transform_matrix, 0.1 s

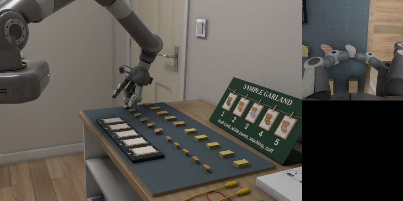R 450 401 25, -37 -7 -93, -26 97 3, 14, tips 0 -21 158, 30 113 166, 0 16 160, -30 113 166. Base. Camera 334 -977 427, 15 95 -26, 99 -15 2
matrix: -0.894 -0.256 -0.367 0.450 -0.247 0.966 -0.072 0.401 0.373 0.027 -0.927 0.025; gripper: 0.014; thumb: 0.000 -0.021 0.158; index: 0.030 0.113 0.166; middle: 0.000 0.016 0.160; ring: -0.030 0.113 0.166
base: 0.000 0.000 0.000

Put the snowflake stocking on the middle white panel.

matrix: -0.894 -0.256 -0.367 0.449 -0.247 0.966 -0.071 0.401 0.373 0.027 -0.927 0.036; gripper: 0.000; thumb: 0.000 -0.019 0.157; index: 0.030 0.111 0.168; middle: 0.000 0.013 0.159; ring: -0.030 0.108 0.169
